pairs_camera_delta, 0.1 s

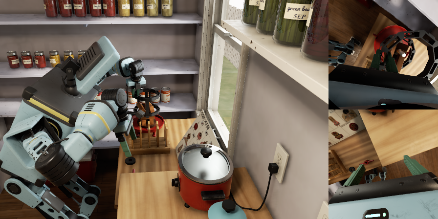R -132 139 1112, 25 87 42, -8 45 -89, 110. L -183 -87 1770, -10 78 62, 92 -17 36, 17. Base. Camera 1004, 1 -89 -46

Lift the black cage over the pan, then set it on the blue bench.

R: position x=+0 y=+0 z=+0 | L: position x=+1 y=-5 z=-4 rotation rx=+0.5 ry=+0.4 rz=-0.7 grip=-8 | base forward=+0 left=+0 turn_left=+0.0
